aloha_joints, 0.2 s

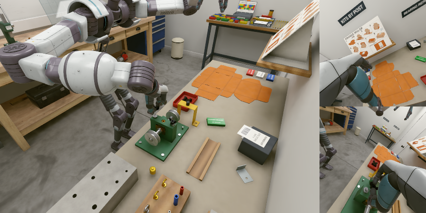R joints 98 79 -75 96 121 -75 -69, 615 -468 155, 0 -1 -100, 15 99 -1, 4, tips 25 40 133, 27 74 135, 9 55 79. L joints 110 43 -48 115 68 -111 57, 659 164 462, 0 -1 -100, -100 0 0, 119, tips 22 14 152, 30 -130 154, 6 -130 154. Torso joints 481. Base. Camera 876 -1007 656, -32 71 -63, 91 42 0
[1.917, 0.744, -0.837, 2.000, 1.186, -1.945, 0.996, 1.00, 0.022, 0.014, 0.152, 0.030, -0.130, 0.154, 0.006, -0.130, 0.154, 1.702, 1.374, -1.315, 1.668, 2.108, -1.312, -1.212, 0.03, 0.025, 0.040, 0.133, 0.027, 0.074, 0.135, 0.009, 0.055, 0.079, 0.481, 0.000, 0.000, 0.000]

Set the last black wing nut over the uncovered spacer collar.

[1.917, 0.744, -0.837, 2.000, 1.185, -1.945, 0.996, 1.00, 0.022, 0.014, 0.152, 0.030, -0.130, 0.154, 0.006, -0.130, 0.154, 1.666, 1.380, -1.322, 1.678, 2.114, -1.276, -1.232, 0.00, 0.025, 0.044, 0.132, 0.028, 0.070, 0.134, 0.009, 0.055, 0.080, 0.481, 0.000, 0.000, 0.000]
